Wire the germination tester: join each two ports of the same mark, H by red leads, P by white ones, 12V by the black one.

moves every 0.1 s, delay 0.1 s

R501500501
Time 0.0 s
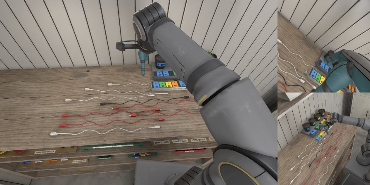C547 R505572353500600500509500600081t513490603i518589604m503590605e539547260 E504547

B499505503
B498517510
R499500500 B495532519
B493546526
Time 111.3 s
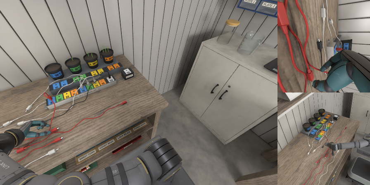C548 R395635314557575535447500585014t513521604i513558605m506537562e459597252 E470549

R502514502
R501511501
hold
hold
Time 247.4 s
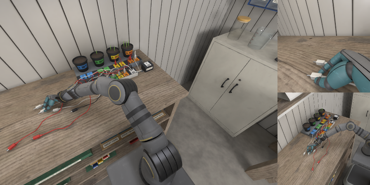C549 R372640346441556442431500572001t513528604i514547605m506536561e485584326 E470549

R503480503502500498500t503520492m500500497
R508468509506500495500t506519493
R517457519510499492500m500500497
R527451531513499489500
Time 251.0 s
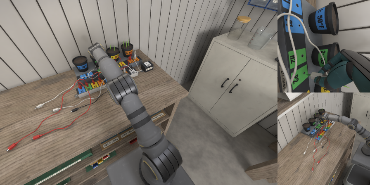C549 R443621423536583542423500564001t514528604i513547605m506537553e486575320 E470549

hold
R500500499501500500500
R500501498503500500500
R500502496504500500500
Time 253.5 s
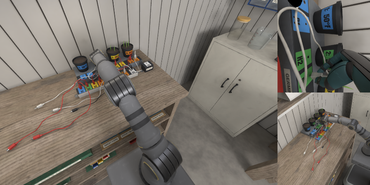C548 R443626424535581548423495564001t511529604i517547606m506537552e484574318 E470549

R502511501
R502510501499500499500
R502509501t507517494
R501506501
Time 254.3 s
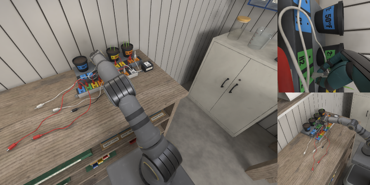C548 R443626424535581548423496564001t511529604i517547606m506537552e484574318 E470549

hold
hold
R501502500500500500500t504509497i499490496
R501499500499501502500t499500500i500499500
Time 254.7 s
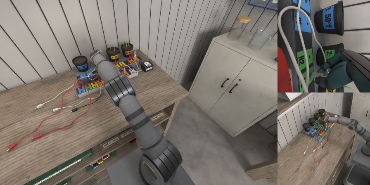C548 R443626424535581548423496564001t512529604i517547606m506537552e484574318 E470549

R502497502494505510500t499499500i500501500
R503495503488511520500t500499500i501502500
R504493504483516529500t501498500i501502500
R505492504480518533500t501498500i501502500
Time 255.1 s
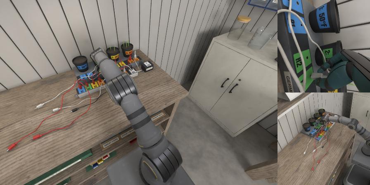C549 R443626423528587540428492569004t511526604i517549606m506537552e486574319 E470549

R506491504479519535500t501495500i499507500m500499504
R506491505478519535500t501496500i498506500m500499506
R506492504478520535500t501498500m500498506
R506493504480519533500i497502499m499500506
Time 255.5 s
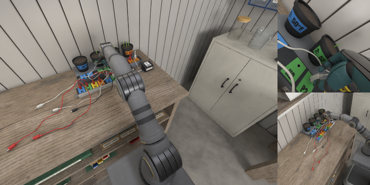C549 R444624424498599516449486585011t512522604i516555606m506536557e492575324 E470549

R505494503485514524500m499501507
Rt500501500m499502506
Ri499500500m500502505
Rm500501502
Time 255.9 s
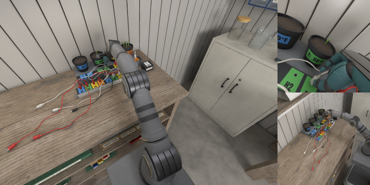C549 R444622424475597503465489593011t513523604i513556605m505537564e497576327 E470549

R500500500500500501500m500500499
hold
hold
Rm500499499
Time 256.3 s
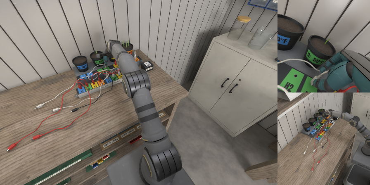C549 R444622424474596502466488593011t513523604i513556605m505537564e497576327 E470549

Rt500502500i500498500m500499499
R501500500t500505500i500496500
R501501500i500496500
Rt500504500i500495500
Rt500504500i500495500
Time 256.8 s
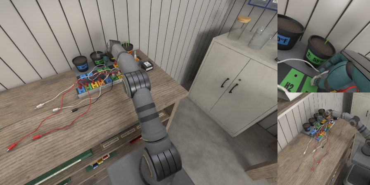C549 R444622424474596502466488593006t513526604i513553605m505536563e497576327 E470549

R500501500t500504500i500495500
R500502500t500504500i501495500
R500504500t500505500i501495500
R500505500t500505500i500499500
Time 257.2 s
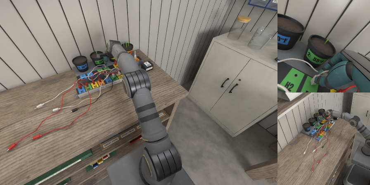C549 R444622424474596502466488593000t513530605i513548606m505536563e497576327 E470549

Rt500506500
Rt500507499
Rt499508499
Rt499505498i501494498
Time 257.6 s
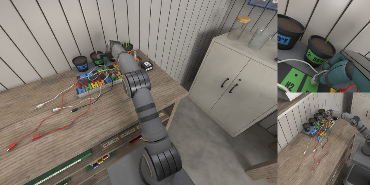C548 R444622424473596503466488593000t514533605i513549606m505536563e497576327 E470549

Rt500508497i502489497m500500498
Rt500509497m500500497
hold
R501505501m500500497
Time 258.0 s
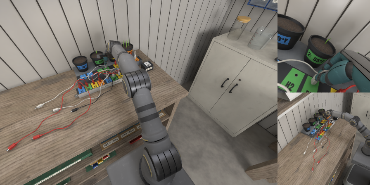C548 R444623424473596503466488593000t514534605i514548606m505536561e497576327 E470549

R502505500m500500497
R503507500
R502509500i501489497m500500497
R501512501
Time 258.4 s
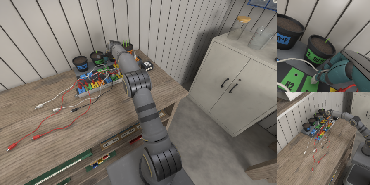C548 R445623424473596503466488593000t514535605i514548607m505537558e497575327 E470549

R500514501
R500517501t499509497i502487496m500501498
R499517501
R500517501
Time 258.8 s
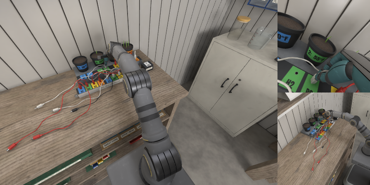C548 R445624424473596503466487593000t515535605i513548607m505537555e498575327 E470549

R499518501
R499518502
R499517502
R499513502
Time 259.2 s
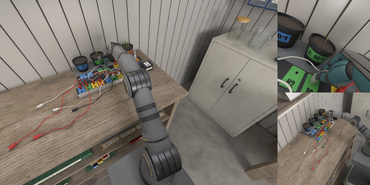C548 R445624425473596504466487593000t515535605i513548607m505538554e497575328 E470549

R499508502
R499507502
hold
hold
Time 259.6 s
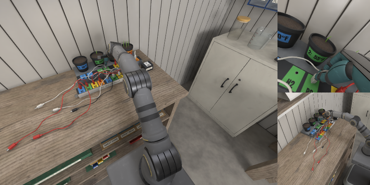C548 R445624424473596503466488593000t515535605i513548607m505538554e498575328 E470549

hold
R500503501i502488496
R500500500500500500500t498505498i501493497m500499502
R500499500t498495499i500502499m500500505
R501499500501500500500t498488499i500509499
R501498500t498487499i499510499m500500503
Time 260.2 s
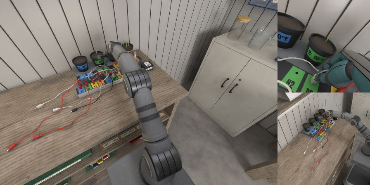C549 R445624424473596503466488593000t514533605i513549606m505537556e498575327 E470549

R501496499t499488499m500500502
R503492496t500495500i500504500m500500502
R504488493t500499500i500501500
R503483492m500500502
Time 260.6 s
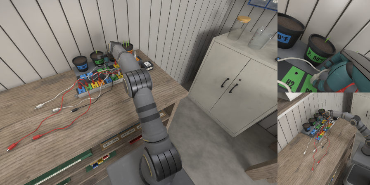C549 R445623423474596504466487593015t513520604i513558605m505537560e498574326 E470549

R500479492
R492473484
R483467473499499500500
R472468457498496501500
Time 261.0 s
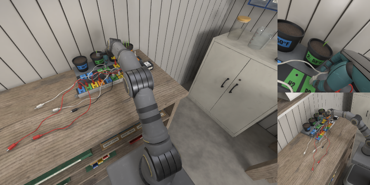C549 R445617420473596504466487593014t513521604i513558605m505537562e499570323 E470549

R463474446496493502500
R458484439495491503500e496477468
R456492435494490504500e496480469
R456497434494489504500
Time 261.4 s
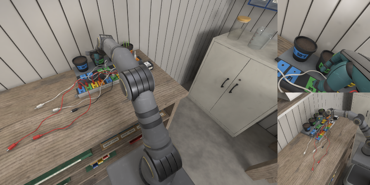C549 R435608406472596499461489591014t513521604i513558605m505537562e497562314 E470549

R456499434493489504500
R456499434493489504500
R456500434493488504500
R456500435494488504500
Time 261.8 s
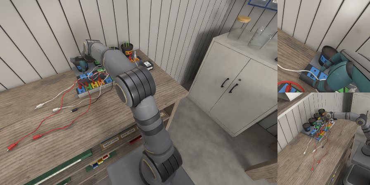C549 R420607385468594490451493587014t513521604i513558605m505537562e497557305 E470549

R455500435494488504500
R455500435493489504500
R455500434493489504500
R455500434493489505500
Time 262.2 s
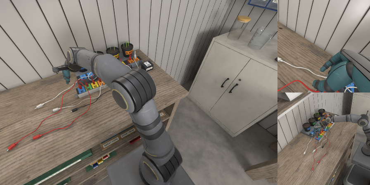C549 R406607364466592480441496580014t513521604i513558605m505537562e495555300 E470549

R456501434494489505500
R456505434494489505500
R456510435494489504500
R455519435493489504500
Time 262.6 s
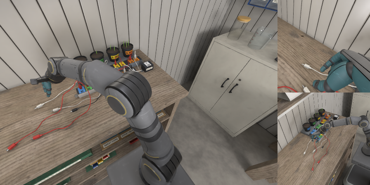C549 R391608343464588469432498573014t513521604i513558605m505537562e492556298 E470549

R455528435493489504500
R456537436493489504500
R458542439494489505500
R464542447494489505500
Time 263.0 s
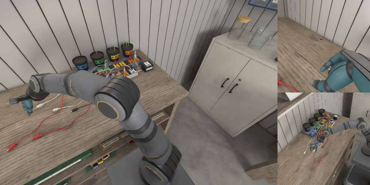C549 R377615323465584459423500564014t513521604i513558605m505537562e485559298 E470549

R472539458494490504500
R482530473495492503500
R490520485497495503500
R496511493
